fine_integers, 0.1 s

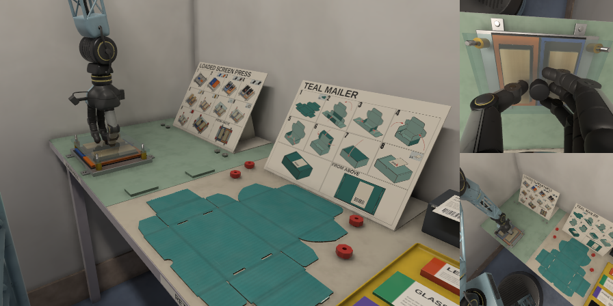R 521 -302 73, 4 1 -100, 94 35 4, 39, tips 0 -27 175, 30 18 175, 0 35 179, -30 18 175. Base. Camera -603 -370 435, 89 -28 -37, -29 -96 1
52116,-30232,7298,17737,25634,501,3869,0,-2734,17510,3034,1808,17535,0,3465,17880,-3035,1833,17534,0,0,0

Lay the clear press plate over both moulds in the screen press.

52058,-30217,7192,17734,25636,523,5776,0,-4352,17511,3034,3218,17787,0,3779,17837,-3034,3243,17786,10,-1,-3
